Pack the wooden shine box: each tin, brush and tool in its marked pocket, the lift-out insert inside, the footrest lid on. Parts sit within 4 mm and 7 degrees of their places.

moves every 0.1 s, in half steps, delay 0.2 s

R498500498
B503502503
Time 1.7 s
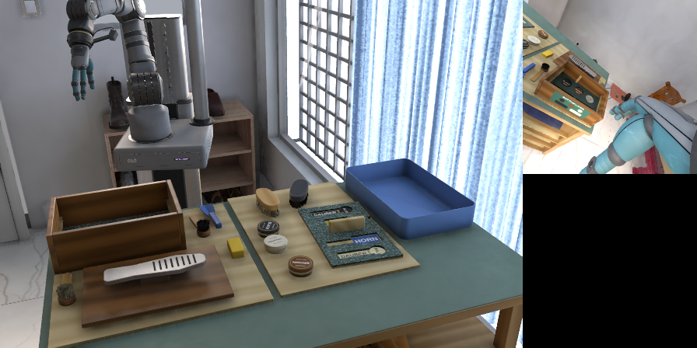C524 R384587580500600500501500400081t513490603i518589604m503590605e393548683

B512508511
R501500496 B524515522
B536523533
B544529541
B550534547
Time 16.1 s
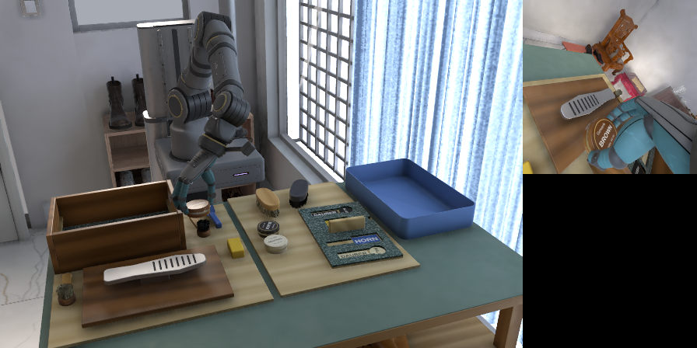C524 R456627498501600499416500445047t513509604i518569605m503569605e464550588

R354498533502512501500
R354502533500512500500
R356512532500510500500
R369530530500510500500
R402554522
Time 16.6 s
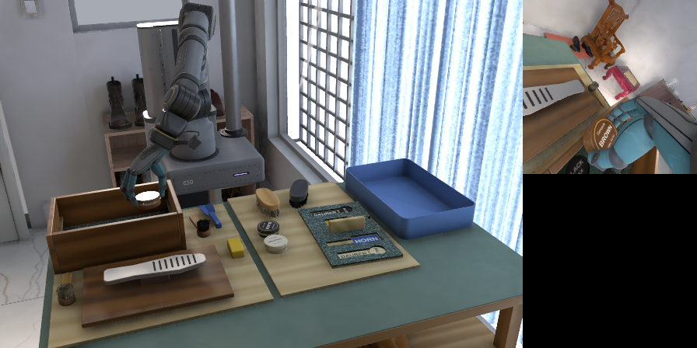C524 R428626505501600500413501451047t513509604i518569605m503569605e455547591

R438574515t500514499m501494499
R468572507
R486558504
hold
R500516500
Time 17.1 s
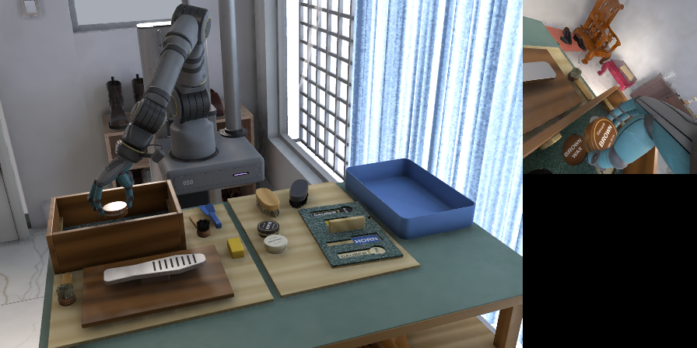C524 R413637508501600500411501455047t513509605i518569605m504569605e455549586

hold
R501502498
hold
hold
hold
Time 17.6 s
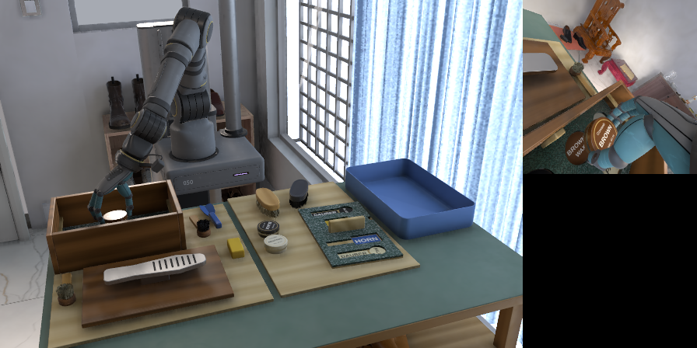C524 R413640508501600500411501454047t513509605i518569605m504569605e456550585

hold
hold
hold
R501500498
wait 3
R500510500503500502500
R502522501504500505500
R503544499506500506500
R503560499
R503564499503500502500
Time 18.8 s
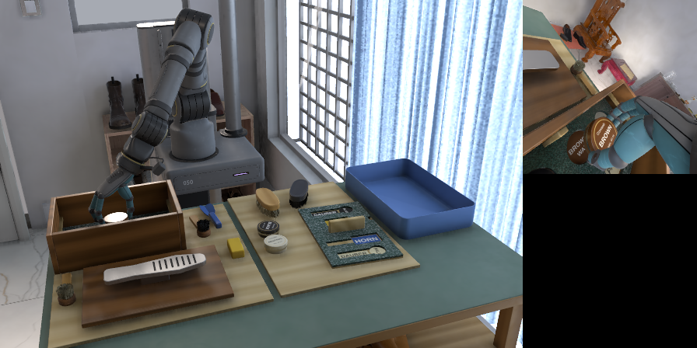C524 R413643508499600502411500455047t513509605i518569605m504569605e457551583

R500558500
R500546500
R500534500t500511499i499493500m500495499
R500522500t500504500i500498500m500498500
Rt500499500i500501500m500501500
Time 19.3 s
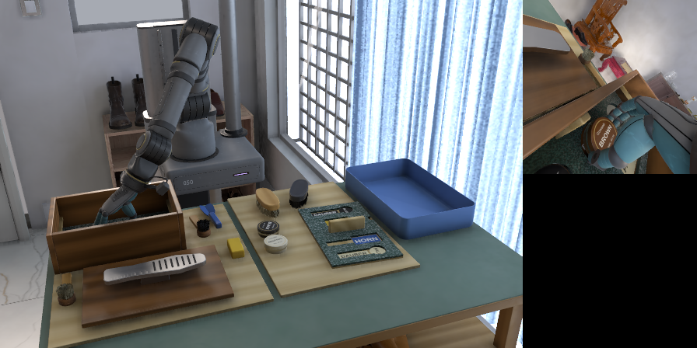C524 R413653508498600503411500455047t513509605i518569605m504569605e460556577

R498506499t500499500i500501500m500502500
Rt500498500i500502500m500502500
Rt500498500i500502500m500503500
Rt500494500i500506500m500506500
Rt500492500i500508500m500508500
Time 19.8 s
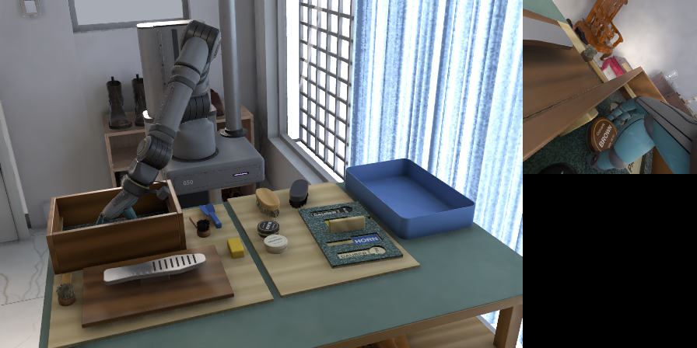C524 R413655508498600503411500454052t513506605i518571606m504571605e461557576

Rt500494500
hold
R500492500
R500480500
R498454499
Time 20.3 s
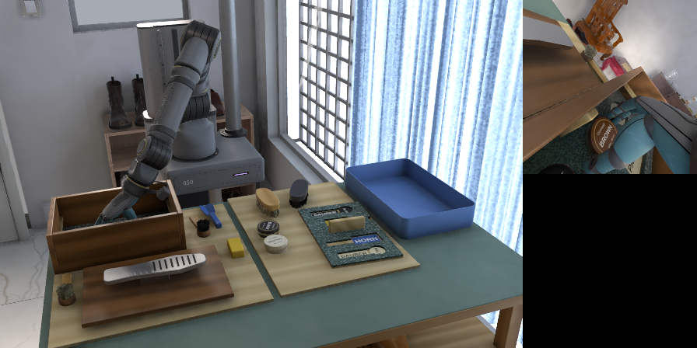C524 R413655508498600503411500455067t512499605i518579606m504579605e461557576

R498422499
R505394499m500501500
R519374499
R549380499500502500500
R584406498500504500500
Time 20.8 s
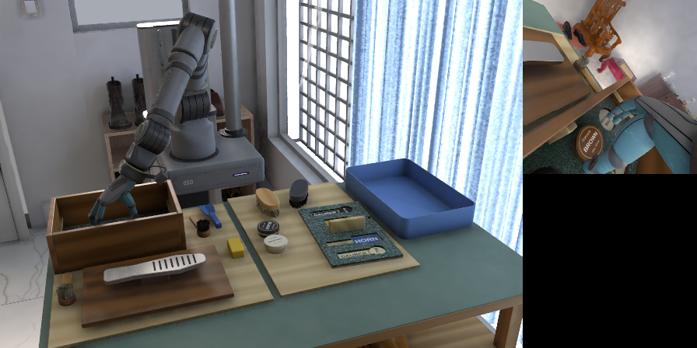C524 R414641508498600503411500455068t512499605i518579606m504579605e457551584

R616438496500506500500
R637468494500506500500
R647486493498506499500
R652496493498506499500
R652500493498506499500
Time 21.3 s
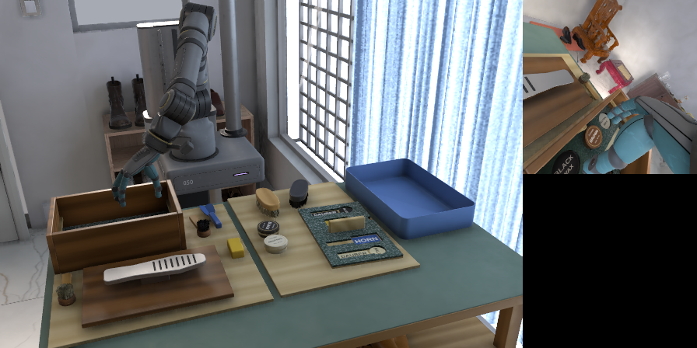C524 R434628507498600502410499457068t512499605i518579606m504580605e460548591

R652502493499506497500
R651510495499506497500
R648522496
R644540496498504499500
R637556494498504499500
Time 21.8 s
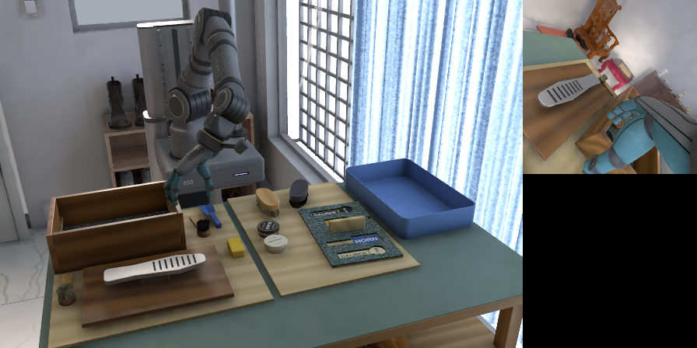C524 R463629506499600501408500461068t512499605i518579606m504580605e470552589

R633570494498506499500
R630576495
R625576496499506497500
R612570498
R592558498
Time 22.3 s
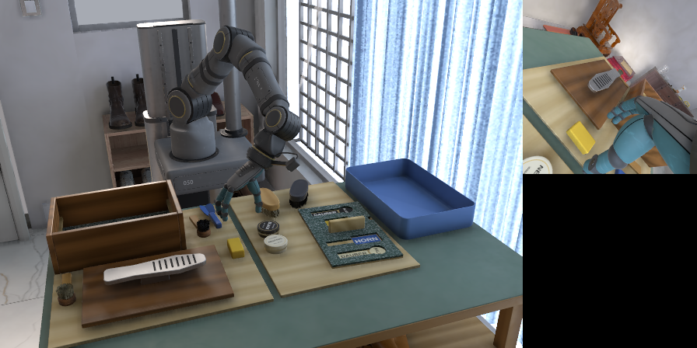C524 R489641505499600501407499464068t512499605i518579606m504580605e483565583

R566544499498502499500
R542528499
hold
hold
hold
